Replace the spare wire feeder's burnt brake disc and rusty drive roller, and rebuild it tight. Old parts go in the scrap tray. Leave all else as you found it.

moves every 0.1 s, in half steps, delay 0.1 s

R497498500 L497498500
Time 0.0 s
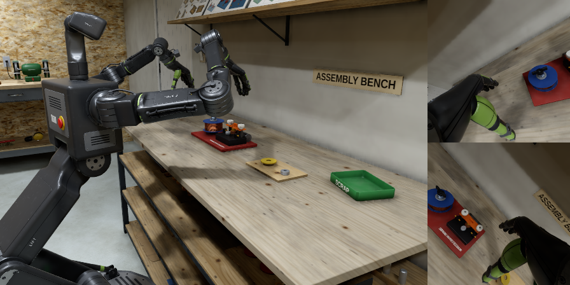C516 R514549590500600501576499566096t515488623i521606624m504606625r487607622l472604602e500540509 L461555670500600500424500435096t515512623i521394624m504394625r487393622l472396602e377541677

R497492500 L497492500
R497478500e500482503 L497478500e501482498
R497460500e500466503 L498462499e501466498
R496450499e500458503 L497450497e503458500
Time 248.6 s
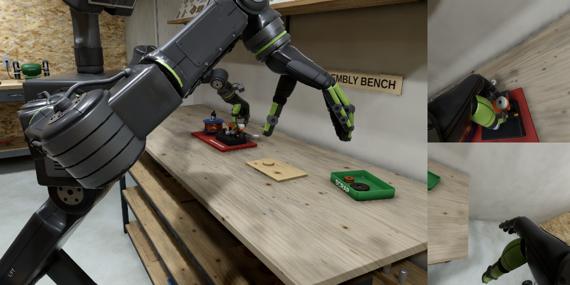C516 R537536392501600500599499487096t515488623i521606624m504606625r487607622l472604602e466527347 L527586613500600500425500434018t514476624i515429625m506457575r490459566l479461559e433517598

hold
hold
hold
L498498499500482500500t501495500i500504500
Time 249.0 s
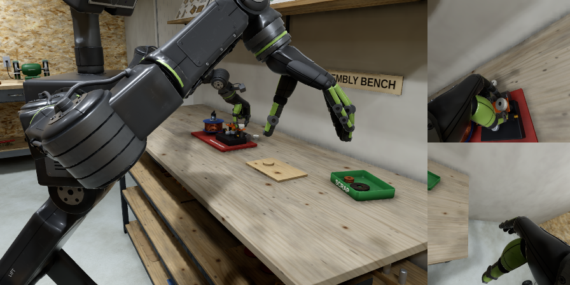C516 R537536392501600500599499487096t515488623i521606624m504606625r487607622l472604602e466527347 L526585613500600500425500434018t514476624i515429625m506457575r490459566l479461559e433517598

L497500497500464500500
L498500496500474500500i500504500
Lt500501500i500504500
L498498499500498500500t501493499i501506499m500500499
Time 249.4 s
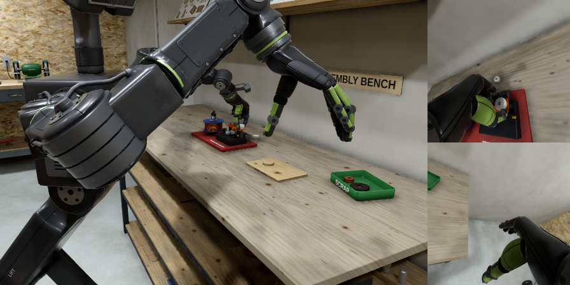C516 R537536392501600500599499487096t515488623i521606624m504606625r487607622l472604602e466527347 L526586613500600500437500422013t515473625i515433625m506457575r490459566l479461559e435519599

Lt502478493i503519493m500500497r500500498l500500498
Lt504465486i505531486r500500497
Lt505463482i506534483m500500497l501500497
L498496499t504463482m500500497r500500497
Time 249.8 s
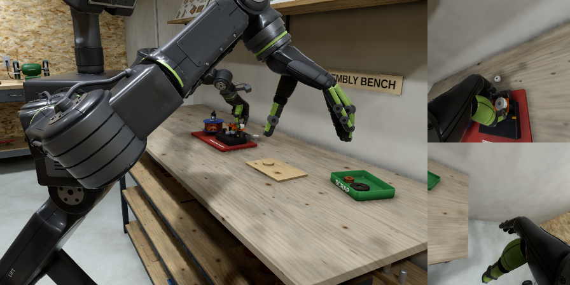C516 R537536392501600500599499487096t515488623i521606624m504606625r487607622l472604602e466527347 L526586613500600500438500422010t515471624i516435625m507457572r490459564l479461557e436519599

Lt504463483i506534483m500500497r500500497l501499498
Lm500500497l500500498
Lm500500497r500500497l500500498
L498496499500504500500
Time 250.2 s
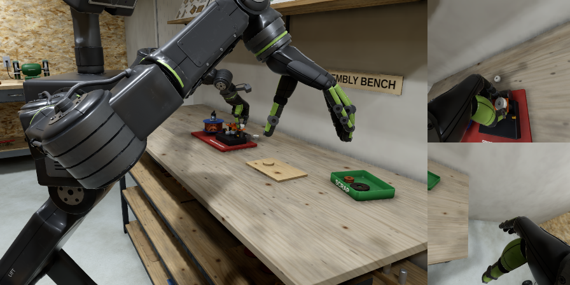C516 R537536392501600500599499487096t515488623i521606624m504606625r487607622l472604602e466527347 L526586613500600500438500422010t515471624i515435625m507457568r490460561l479460555e436519599

L498496499500522500500m500500497r500499497l500499498
L498496499500542500500
L498496499500550500500
L498498499500552500500m500499498r500499498l500499499
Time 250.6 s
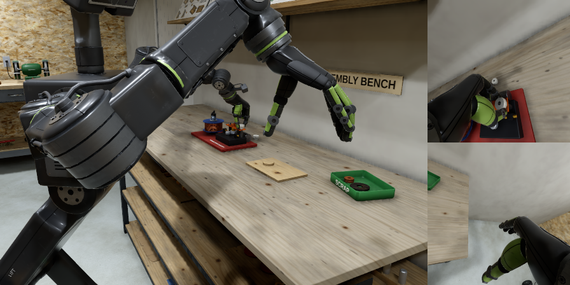C516 R537536392501600500599499487096t515488623i521606624m504606625r487607622l472604602e466527347 L526586613499600500423499436010t515471624i515435625m507456565r490459558l479460552e432517598

L498498499500552500500
L498496499500552500500
L498498499500552500500
L498498499500552500500
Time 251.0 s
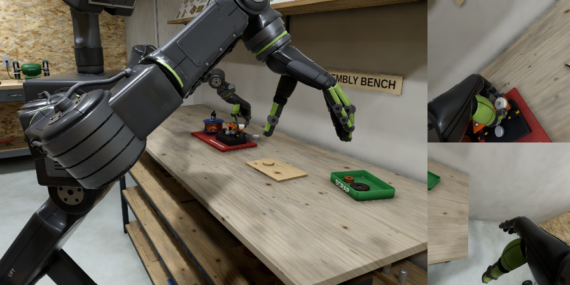C516 R537536392501600500599499487096t515488623i521606624m504606625r487607622l472604602e466527347 L526586613499600500405499470010t516471624i515435625m507456563r490458556l478459551e430517598

L497498497500552500500
L497498497500552500500
L497498497500554500500
L498498496500554500500
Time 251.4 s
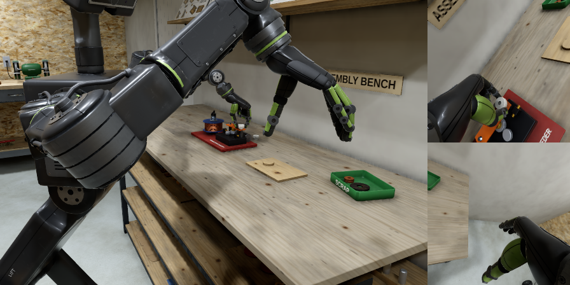C516 R537536392501600500599499487096t515488623i521606624m504606625r487607622l472604602e466527347 L526586613499600500400499507010t518470624i515435625m507456563r490458556l478459551e431524600

L498496496500554500500
L498496496500552500500t499464483i507535483r500499500
L497498495500540500500
L497496495500526500500
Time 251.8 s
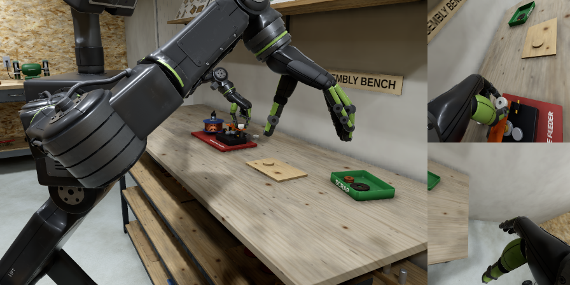C516 R537536392501600500599499487096t515488623i521606624m504606625r487607622l472604602e466527347 L526586614500600500410500543010t521470624i515435625m507456563r490458556l478459551e436530601

L497496495500520500500t496464483
L498498499500518500500
L500498500500518500500
L500498500502520501500
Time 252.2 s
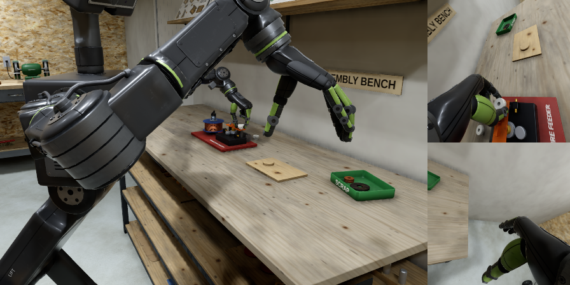C516 R537536391501600500599499487096t515488623i521606624m504606625r487607622l472604602e466527347 L526586613500600500417500556009t520470624i515436625m507456563r490457556l478459551e440532601

L500496500502532501500
L498498499500494500500t495465483m500499500
hold
Lt493465483
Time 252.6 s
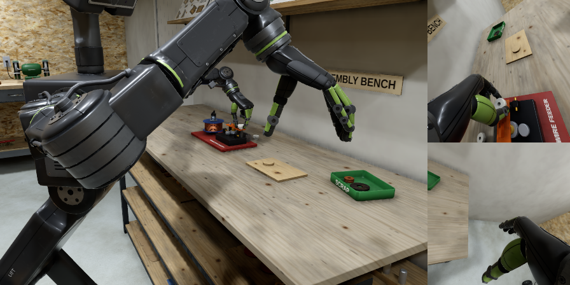C516 R537536392501600500599499488096t515488623i521606624m504606625r487607622l472604602e466527347 L526586613499600499419500559009t520469624i515436625m507455563r490457556l478459551e440532601

hold
hold
L500496500t495478492i504522492
L500494500t499496499i501504499
Lt500502500i500498500
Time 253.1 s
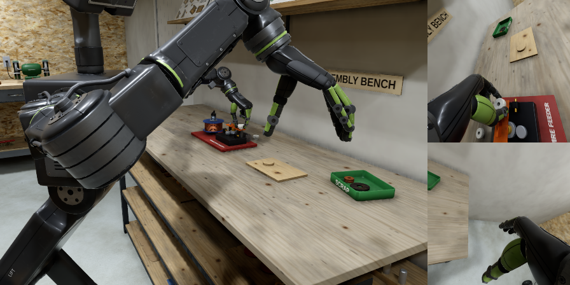C516 R537536392501600500599499487096t515488623i521606624m504606625r487607622l472604602e466527347 L526586613500600499419500558011t520471624i515435625m507455563r490457556l478459551e440532601

L500492500t500503500i500496500
L500474503500494500500t498509500i500493500m500501502r500501501l500501501
L505458507500486500500t496518499i500484500m500501505r500501504l500501504
L507466514500476500500t496515500i500488501m500500506l500501503
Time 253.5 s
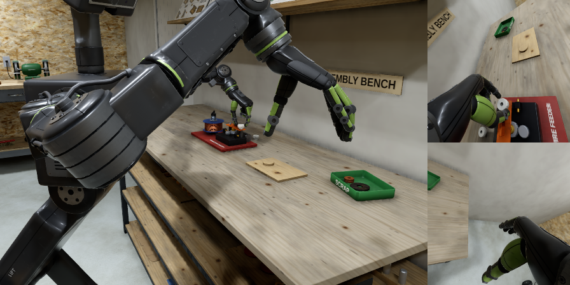C516 R537536392501600500599499487096t515488623i521606624m504606625r487607622l472604602e466527347 L527581614500600499416500554025t518481624i515426625m507456565r490458558l478460553e440532601

L511482520501470498500t497507500i500494500m500500506r500501507l501501506
L513492525501466498500m499500505l501501504
L514496523500464500500m499501504r500501504l501501504
L514500523500464500500m500501503
